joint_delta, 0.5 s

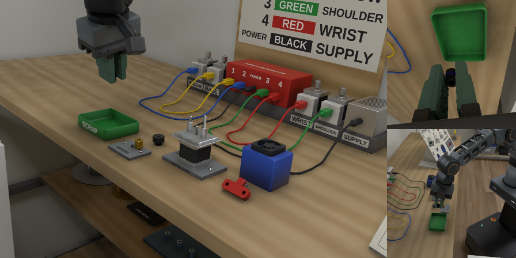R joints -4 40 71 1 54 128, 663 44 1000, 26 3 -96, -79 57 -20, 13. Torso joints 486. Camera -60 -227 1193, 92 15 -36, 18 -98 7

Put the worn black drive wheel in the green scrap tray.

R476547530492382527488
